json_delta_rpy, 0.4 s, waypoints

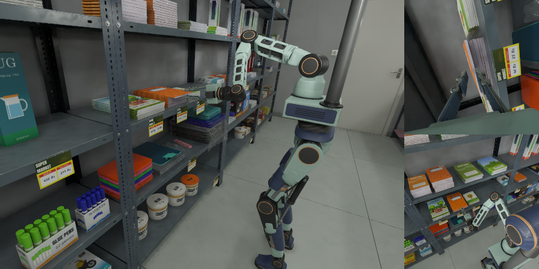R 587 205 1014, 99 1 -14, -14 0 -99, 24. Base. Camera -66 1200 1263, 45 -81 -38, -86 -51 5

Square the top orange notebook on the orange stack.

{"arm": {"position": {"x": 3.0, "y": 0.3, "z": 12.1}, "rotation": {"roll": -0.2, "pitch": 7.2, "yaw": 0.2}}, "base": {"forward": 0.1, "left": -0.1, "turn_left": 0.0}}
